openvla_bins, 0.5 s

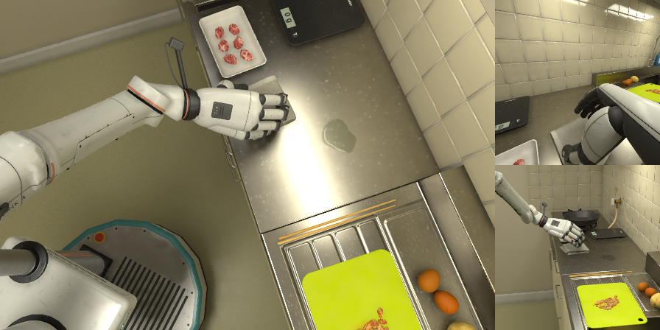R 33 -170 867, 42 -29 86, 88 35 -31, 79, tips 21 16 177, 30 116 178, 6 117 178, -18 118 173, -39 120 155. Camera 873, -1 -23 -97

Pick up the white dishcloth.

130 130 153 128 128 128 148 128 128 128 128 128 128 128 128 128 128 128 128 128 128 128
